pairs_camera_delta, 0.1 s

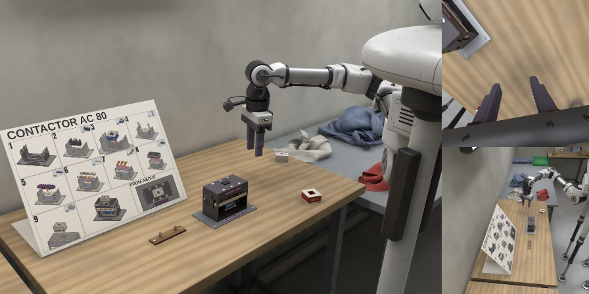R 99 5 1283, -3 93 37, -35 -35 87, 46. Base. Camera 1465, 2 -93 -37

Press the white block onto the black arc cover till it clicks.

position x=+33 y=-19 z=+56 rotation rx=+0.3 ry=+7.9 rz=+3.1 | base forward=+0 left=+0 turn_left=+0.0
